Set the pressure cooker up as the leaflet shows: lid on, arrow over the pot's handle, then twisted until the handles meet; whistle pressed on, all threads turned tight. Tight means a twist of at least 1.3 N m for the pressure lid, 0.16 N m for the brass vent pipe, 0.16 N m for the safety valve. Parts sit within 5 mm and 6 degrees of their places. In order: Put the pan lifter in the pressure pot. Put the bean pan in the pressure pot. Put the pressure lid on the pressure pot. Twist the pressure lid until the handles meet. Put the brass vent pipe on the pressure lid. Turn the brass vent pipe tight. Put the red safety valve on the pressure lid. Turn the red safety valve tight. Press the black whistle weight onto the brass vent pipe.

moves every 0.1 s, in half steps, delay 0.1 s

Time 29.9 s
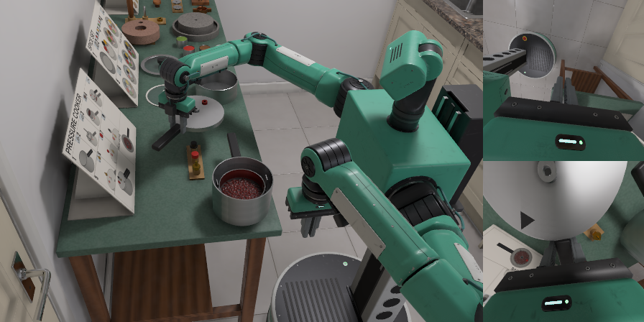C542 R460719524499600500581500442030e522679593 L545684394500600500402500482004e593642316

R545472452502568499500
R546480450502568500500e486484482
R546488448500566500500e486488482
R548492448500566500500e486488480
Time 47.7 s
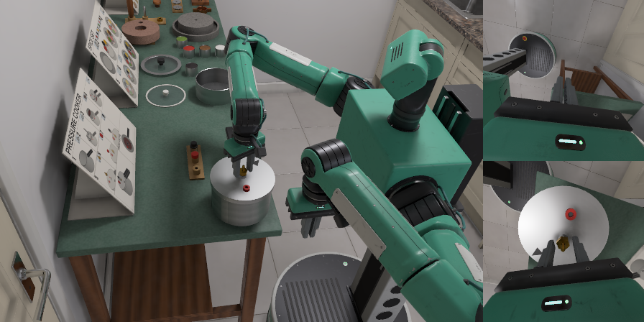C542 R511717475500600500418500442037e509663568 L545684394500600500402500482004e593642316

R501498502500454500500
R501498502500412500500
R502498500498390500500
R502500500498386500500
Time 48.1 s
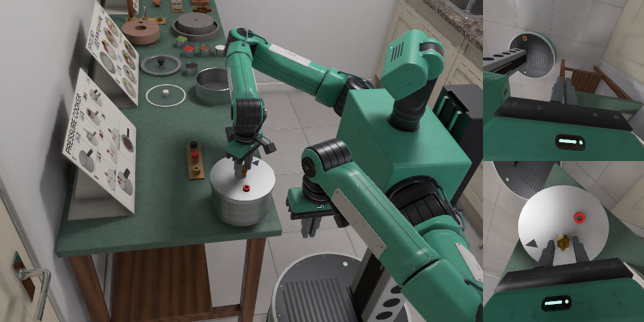C542 R511717475500600500460500408037e508666568 L545684394500600500402500482004e593642316

R501500502500388500500e496514499
R504500501500388500500
R504498501498386500500
R501498502498388500500
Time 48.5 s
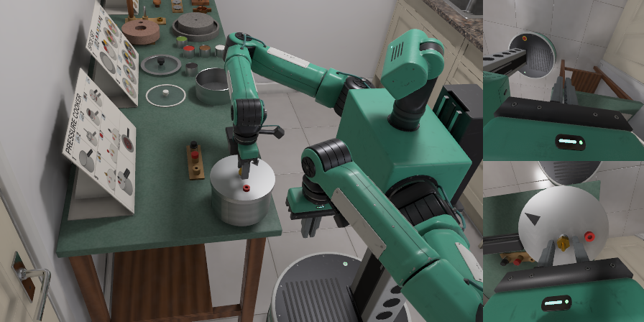C542 R512717475500600500541500409037e507669567 L545684394500600500402500482004e593642316

R501498502498388500500
R502498500500388500500e497514497
R502500500500388500500
R502498500498386500500
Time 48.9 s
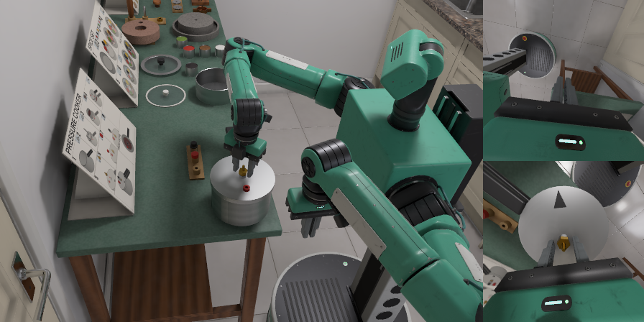C542 R511717475500600500595500470037e506673567 L545684394500600500402500482004e593642316

R501498502498388500500
R501500502500388500500e497512495
R501500502500388500500
R502498500498388500500
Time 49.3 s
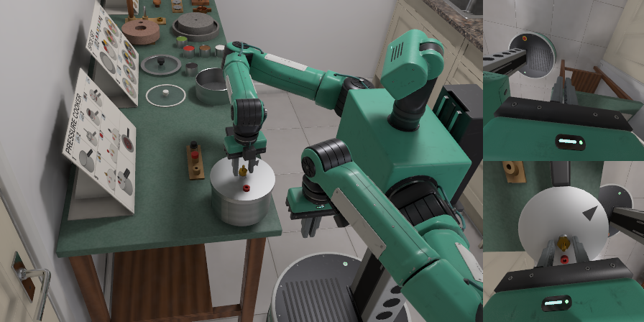C542 R511717475500600500586500551037e506676566 L545684394500600500402500482004e593641316

R502498500499388498500
R501500502500386500500e499510498
R501500502500388500500
R504498501500386500500
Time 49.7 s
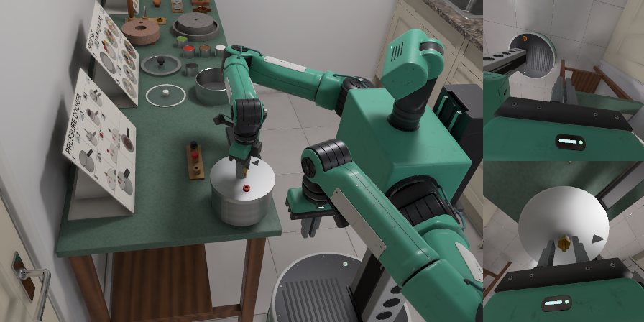C542 R511717475500600500521500598037e506679566 L545684394500600500402500482004e593642316

R502498500498386500500e500498498
R501498502498388500500e503482503
R501498502500388500500
R501498502500392500500
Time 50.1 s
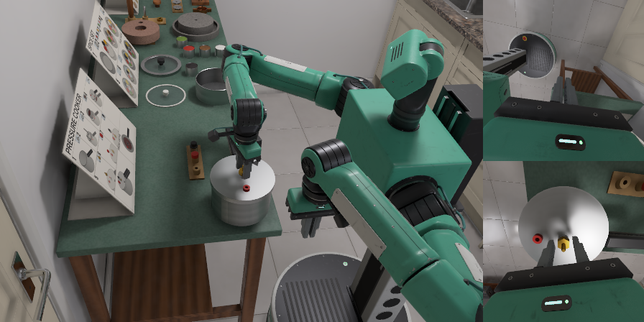C542 R511717475500600500440500580037e506678566 L545684394500600500402500482004e593642316

R502500500500412500500e499506498
R502500500500434500500
R504498501500464500500
R501498502
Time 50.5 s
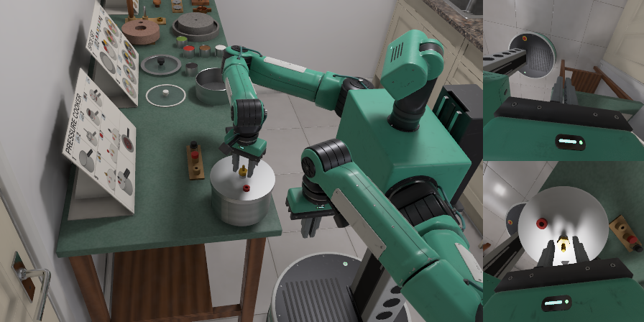C542 R511717475500600500409500542037e506679566 L545684394500600500402500482004e593642316

R501498502
R501498502500500500482
hold
hold
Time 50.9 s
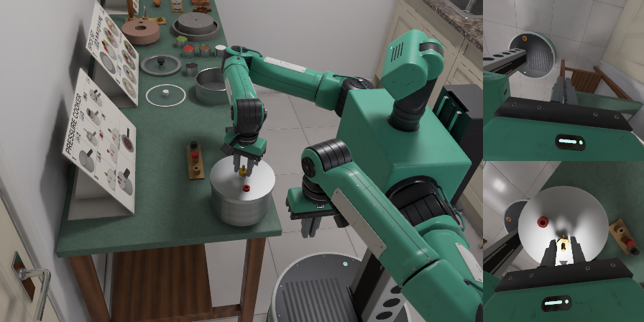C542 R511717475500600500409500541023e506679566 L545684394500600500402500482004e593642316

hold
hold
R501500502500502500495
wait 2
R501500502500546500500
